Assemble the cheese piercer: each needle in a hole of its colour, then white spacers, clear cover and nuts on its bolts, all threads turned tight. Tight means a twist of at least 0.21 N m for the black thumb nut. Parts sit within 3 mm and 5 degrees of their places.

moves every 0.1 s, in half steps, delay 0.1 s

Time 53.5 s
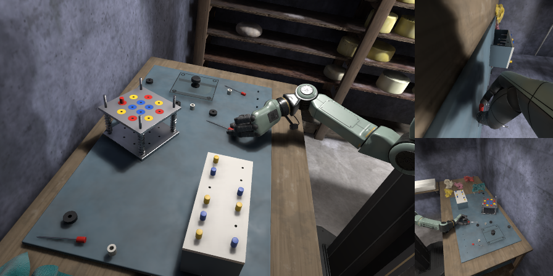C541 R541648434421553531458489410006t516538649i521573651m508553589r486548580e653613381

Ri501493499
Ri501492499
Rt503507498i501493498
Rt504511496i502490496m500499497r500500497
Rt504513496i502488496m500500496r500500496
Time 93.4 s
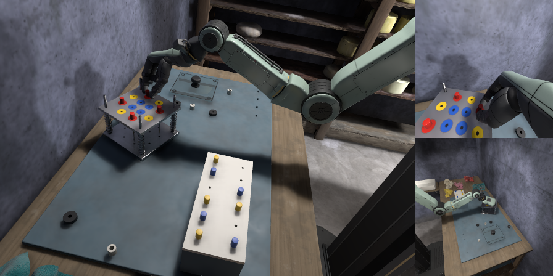C541 R470618436465588469433499575004t518539649i522571650m508552582r486550573e591597409

Rm500499504r500499505
Rt501498500m500499504r500499504
Rt501499499m500500503r500500503
Rt501500499
Rt501502500m499501502
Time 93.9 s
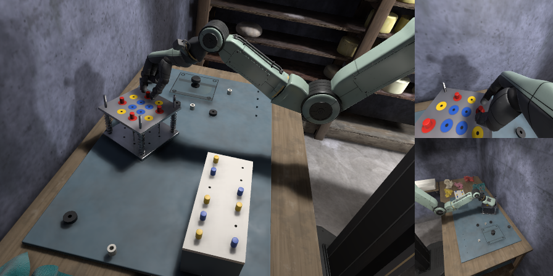C541 R470618436465588469433499575010t519534648i521576650m508551588r486549579e591597409

Rt500502501
hold
R500496500
R500482500
R502466499
R506460485502496499500
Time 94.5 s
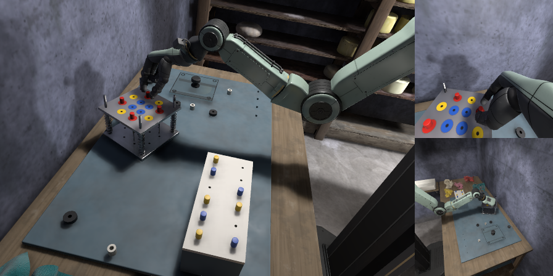C541 R470617436465588469433499575009t520536649i521576650m508552589r486549579e590597409

R515460466506490498500
R524462442510486497500
R534468422511484494500
R540474410509484496500
R540482407509484496500
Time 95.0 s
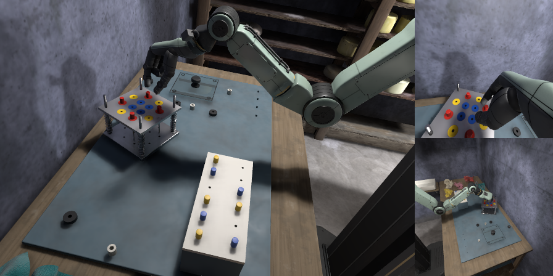C541 R475606424469591472427496568009t520536649i521576650m508552589r486549579e591598405

R541486404509484496500
R541490404509486496500
R541492404509486496500
R541494404506484495500
R543496405506484495500
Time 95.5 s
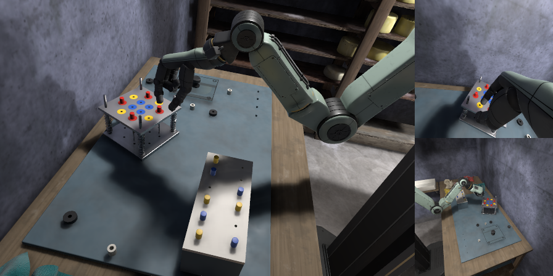C541 R487602399475594478418492557009t520536649i521576650m508552589r486549579e598603394

R542496406509486496500
R541498404509486496500
R541500404506486495500
R542500406506486495500
R542500406508486497500
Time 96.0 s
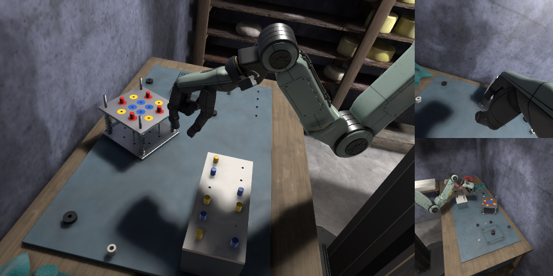C541 R500601373481597483411491545009t520536649i521576650m508552589r486549579e604606385

R542502406509486496500
R542504406509486496500
R541504404508486497500
R542506406508486494500
R540506407508486494500
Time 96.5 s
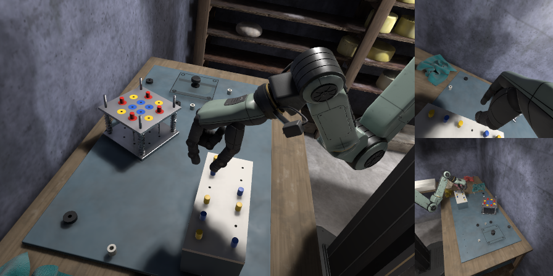C541 R512602347485598489406490532009t520536649i521576650m508552589r486549579e609606375

R540508407509484496500
R540512410509482496500
R536516418509484496500
R525518441509486496500
R516516465508488497500
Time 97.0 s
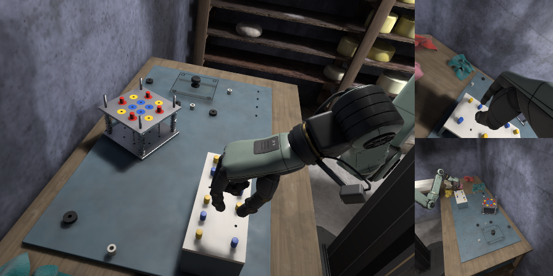C541 R524605322490600497402491517009t520536649i521576650m508552589r486549579e611605365

R506510485
hold
hold
hold
R502520499i500501500
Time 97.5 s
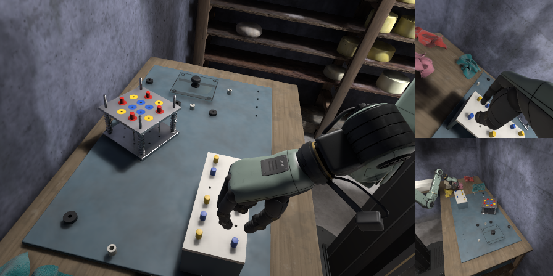C541 R526608318492600500401492512009t520536649i521576650m508552589r486549579e612605364

R503540500t500499500
R501546502
R501542502
R501534502
R500526500
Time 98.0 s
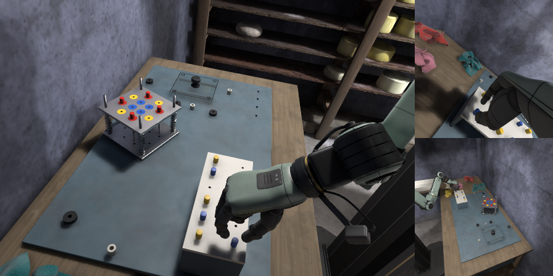C541 R526617318492600500401492512010t520535649i521576650m508552589r486549579e616607367

R500512500
hold
R500500500
hold
Rt500504500i500498500
Rt500507500i500494500
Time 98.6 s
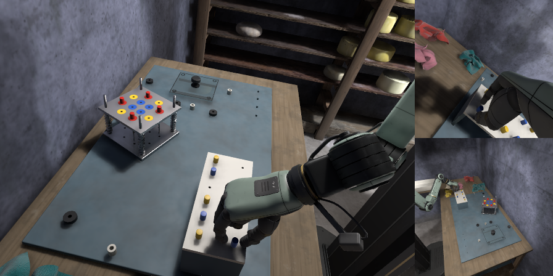C541 R526620318492600500401492512010t520535649i521576650m508552589r486549579e617608368

hold
Rt500506500i501494500
Rt500506500i501494500
Rt500504499i500496499
Rt501507497i501493497m500500498r500500498
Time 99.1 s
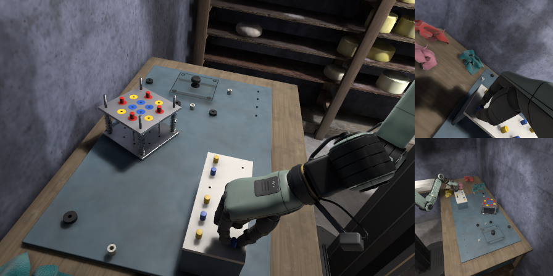C541 R526620318492600500401492512000t520542650i522570651m508552589r486549579e617608368

Rt501511496i502490496m501500496r500500496
R500496500
R500476500i501491497m500500496r500500497
R500454500m500500496r500500497
R500436500m500500496r500500497
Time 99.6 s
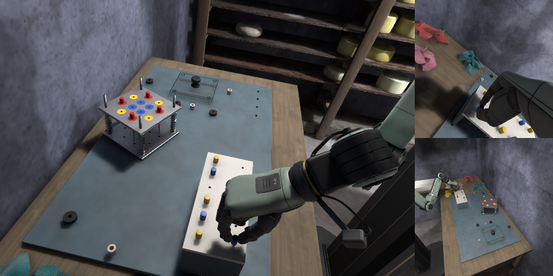C541 R526617318492600500401492512000t519542649i522569650m508552584r486549575e617607367

R500430500m500500496r500501497
R496436505500498500500m500500496r500501497
R491446514
R478454537500498500500m500500497r500501497
R461462562499496498500
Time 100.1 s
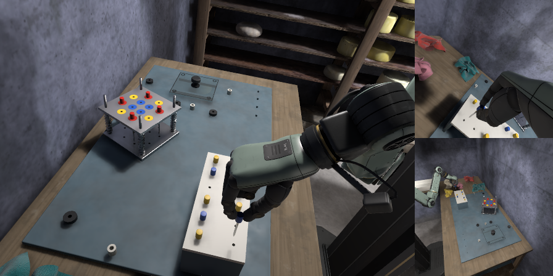C541 R525600320491600500401491511000t519542649i522569650m508553579r486550570e609604362

R449474578500494497500t502511496m500501498r500501498
R443480588
R443486591500496500500
R444490592
R444494592501496502500
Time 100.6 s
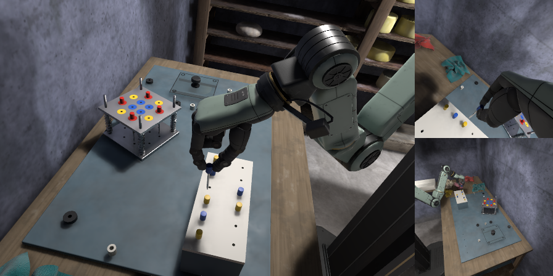C541 R510594343493600499400493506000t519542648i522569650m508554576r486551568e599601369

R441496592
R443500591500498500500
R443500591498496501500
R443502591500496503500
R443504593501496502500
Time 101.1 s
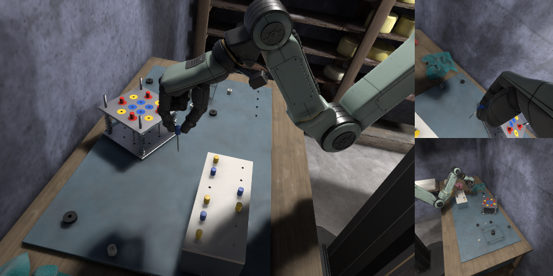C541 R493593368493600499400493503000t519542648i522569650m508554576r486551568e590598381

R443504591
R443506591500498500500
R443508591498496501500
R443510591500496503500
R443512591501496502500
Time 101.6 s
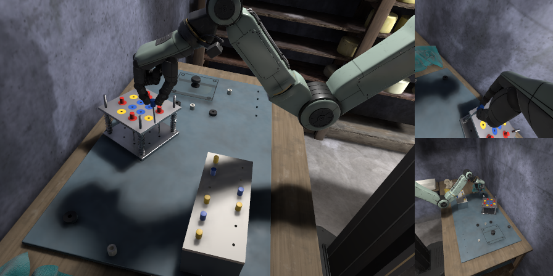C541 R477595393493600498400493499000t519543648i522569650m508554576r486551568e580592394

R443512588
R444516585500496503500
R447520580500496503500
R461522562501496502500
R476520538
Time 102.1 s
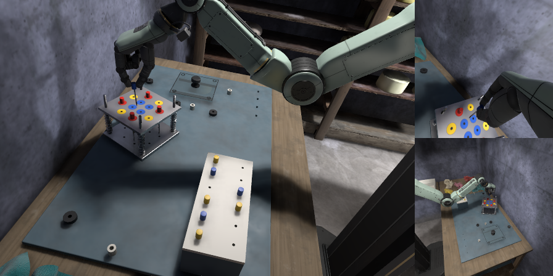C541 R462600417494600498400494495000t519543648i522569650m508554576r486551568e572582407

R489512516
hold
R500500497
Rt503510497
hold
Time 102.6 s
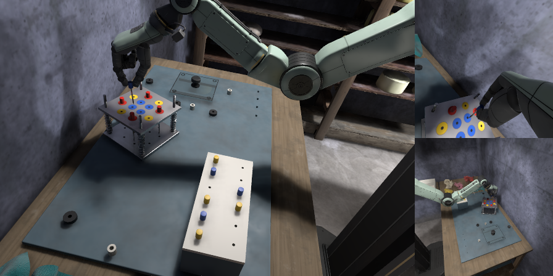C541 R459602420493600498400493494000t519542648i522569650m508554576r486551568e570580410

hold
R498504497
R495508496
R496510498
R497508500
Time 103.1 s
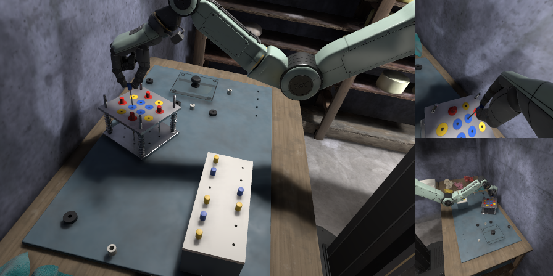C541 R459603420493600498400493494000t520542648i522569650m508554576r486551568e570580409

R500508500
R502506499
R502506499
R500504500
R500504500
